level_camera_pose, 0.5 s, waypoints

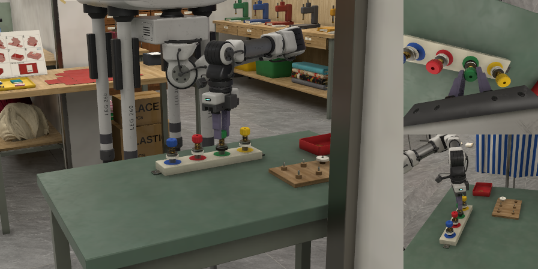R 45 416 1503, 1 100 0, 62 0 79, 27. Base. Camera 500, -1 27 96, 100 3 0
R511604626501600500562500579027 B500500500

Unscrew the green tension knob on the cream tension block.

R511604626500600500455500589016
